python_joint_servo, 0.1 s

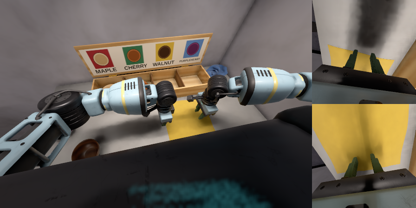R joints 106 65 -110 123 -104 72 -29, 376 -302 48, 0 0 -100, 100 -1 0, 38. L joints 92 -2 -92 90 73 -88 2, 375 -96 56, -1 0 -100, 100 -1 -1, 38. Torso joints 463. Base. Head -12 55. Camera 148 -14 549, 56 -11 -82, -20 -98 0
right.servo_j([1.843, 1.126, -1.921, 2.142, -1.821, 1.249, -0.504])
right.gripper.move(0.038)
left.servo_j([1.608, -0.029, -1.613, 1.569, 1.279, -1.536, 0.031])
left.gripper.move(0.038)
torso.move(0.463)
base.move(0.000, 0.000, 0.000)
head.move(-0.201, 0.967)

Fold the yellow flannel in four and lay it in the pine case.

right.servo_j([1.832, 1.209, -1.923, 2.108, -1.818, 1.232, -0.618])
left.servo_j([1.589, -0.129, -1.628, 1.448, 1.266, -1.512, 0.015])
